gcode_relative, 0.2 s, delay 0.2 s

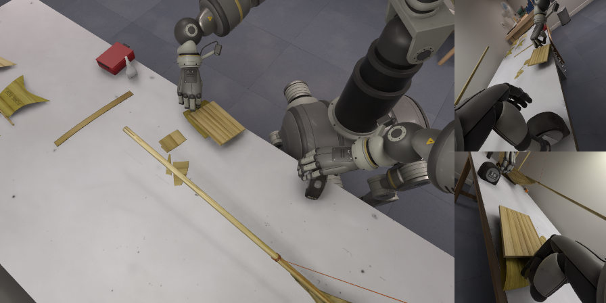R 579 32 766, 2 22 -98, 9 97 22, 0, tips 18 37 67, 16 32 101, 5 37 62, -9 33 56, -19 33 50. L 316 289 829, 5 -2 -100, -95 30 -5, 66, tips 13 0 104, 18 -79 105, 3 -78 105, -11 -79 102, -23 -77 91. Camera 578 566 1466, -8 -48 -87, -99 14 1

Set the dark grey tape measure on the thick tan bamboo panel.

T2 G91 G1 X-0.6 Y0.5 Z-11.6 A0.0 B-0.1 C-0.4 S66.1
